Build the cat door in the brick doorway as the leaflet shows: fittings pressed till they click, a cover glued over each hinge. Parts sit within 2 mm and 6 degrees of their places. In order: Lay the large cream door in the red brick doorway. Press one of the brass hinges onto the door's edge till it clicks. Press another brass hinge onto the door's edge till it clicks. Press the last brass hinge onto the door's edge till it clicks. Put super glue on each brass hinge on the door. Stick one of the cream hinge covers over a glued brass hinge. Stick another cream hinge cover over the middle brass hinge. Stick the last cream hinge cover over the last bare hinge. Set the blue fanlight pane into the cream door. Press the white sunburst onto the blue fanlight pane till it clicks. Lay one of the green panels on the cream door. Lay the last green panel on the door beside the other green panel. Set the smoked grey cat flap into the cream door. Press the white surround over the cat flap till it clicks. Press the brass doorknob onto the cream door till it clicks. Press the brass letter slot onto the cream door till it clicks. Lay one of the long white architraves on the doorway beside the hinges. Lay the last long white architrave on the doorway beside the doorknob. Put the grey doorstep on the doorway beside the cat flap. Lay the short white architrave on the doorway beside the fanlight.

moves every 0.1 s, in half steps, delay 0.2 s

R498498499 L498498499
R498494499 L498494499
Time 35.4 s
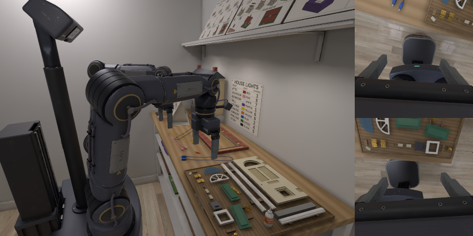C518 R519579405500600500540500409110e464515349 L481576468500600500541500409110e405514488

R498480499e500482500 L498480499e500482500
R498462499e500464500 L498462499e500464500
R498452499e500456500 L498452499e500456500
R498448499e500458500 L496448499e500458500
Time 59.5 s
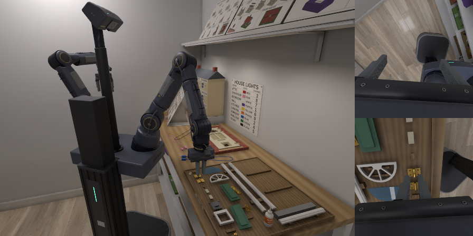C518 R521630442500600500403500474015e506507485 L365558603500600500594500465110e335500531

hold
R500506500
R498514500
R498526500
R498532500500502500500
R498528500
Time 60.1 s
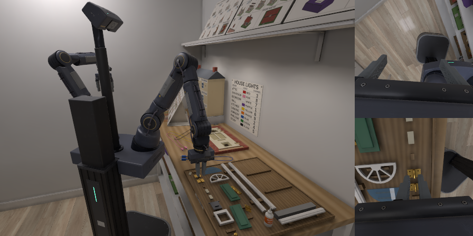C518 R521632442500600500403500474015e507508484 L365558603500600500594500465110e335500531

R498520500
R498512500
R500506500
hold
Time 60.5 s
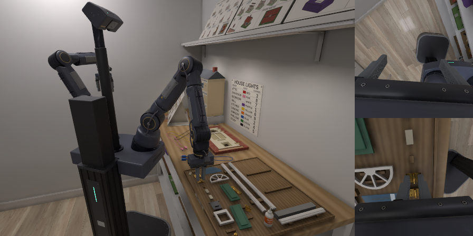C518 R520638443500600500403500475015e512512482 L365558603500600500594500465110e335500531

hold
R500500498500500500484
hold
R498498500
hold
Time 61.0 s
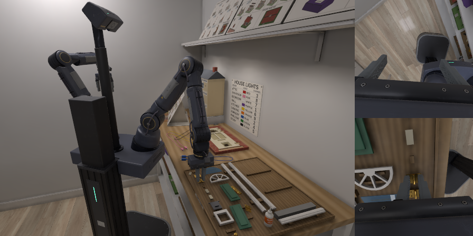C518 R521638442500600500403500475015e513512482 L365558603500600500594500465110e335500531

hold
R500500500
hold
hold
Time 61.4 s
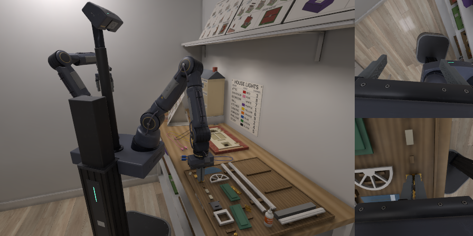C518 R520638443500600500403500475004e513512482 L365558603500600500594500465110e335500531

R498490500
R498480500
R500470500
R502466502
R510474513
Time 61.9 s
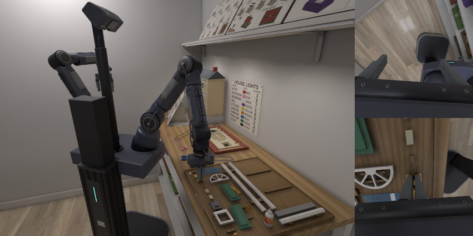C518 R520636442500600500403500475004e511511483 L365558603500600500594500465110e335500531

R520486530
R539496553
R554500572
R561500581
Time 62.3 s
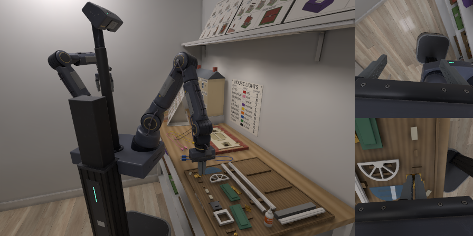C518 R524631447500600500403500475004e506507487 L365558603500600500594500465110e335500531

R564498584
R564498586
R566498588
R564500584
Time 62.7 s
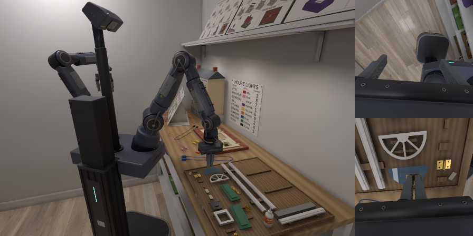C518 R536631463499600500403499475004e506506491 L365558603500600500594500465110e335500531

R564500586
R564498586
R566498584
R566500584e525522535
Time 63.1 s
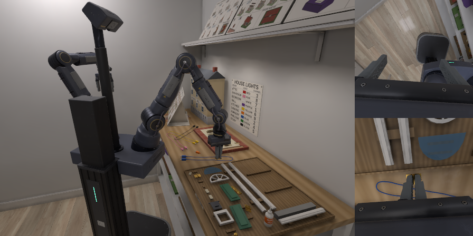C518 R553631485499600500403499475004e510509502 L365558603500600500594500465110e335500531

R564500586e525526537
R563498582502502500500e526528545
R564498584e526532547
R566498586
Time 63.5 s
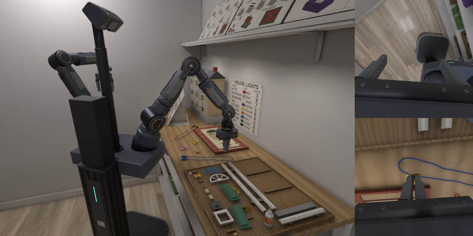C518 R565631501499600500403499475004e515513508 L365558603500600500594500465110e335500531

R564500584
R564502584
R559506579
R549514566
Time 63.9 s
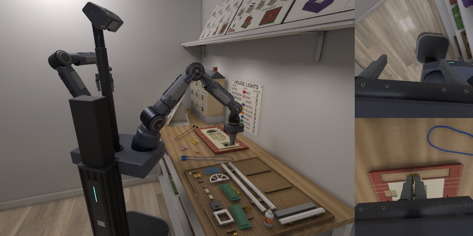C518 R580631520499600500403499476004e521522519 L365558603500600500594500465110e335500531

R534520546
R517516522
R505512505
hold
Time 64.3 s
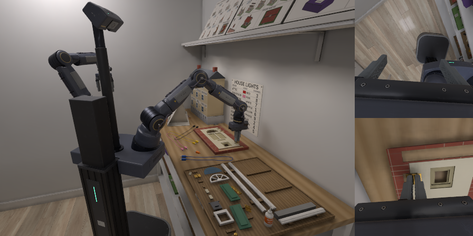C518 R592635536499600500403499476004e527533527 L365558603500600500594500465110e335500530

hold
R498498498
hold
hold
hold
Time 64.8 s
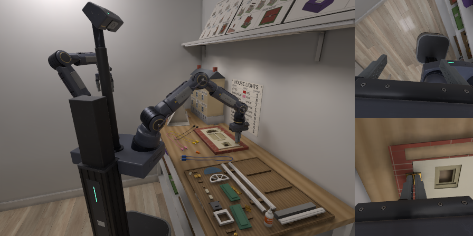C518 R592636536499600501403499476004e527534527 L365558603500600500594500465110e335500530

hold
R497498496
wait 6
R498500500
R498504500
R498508500
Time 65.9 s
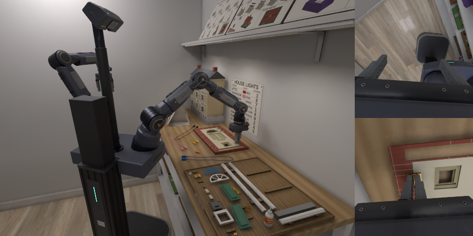C518 R592636536499600501403499476004e527534527 L365558603500600500594500465110e335500531

R498508498
R498506498
R498504498
hold
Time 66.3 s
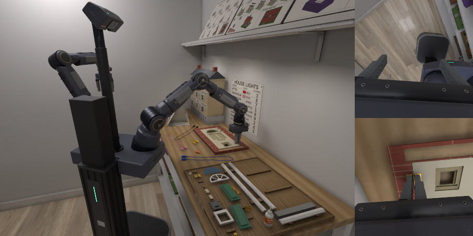C518 R592638536499600501403499476004e528535528 L365558603500600500594500465110e335500531

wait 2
R498506498
R498510498
R498518498
R498524498
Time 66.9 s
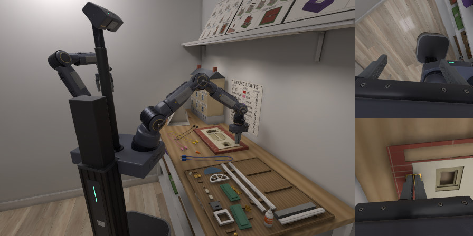C518 R592638536500600501403500476004e528535528 L365558603500600500594500465110e335500531

R498528498
R498530498
R498530498
hold
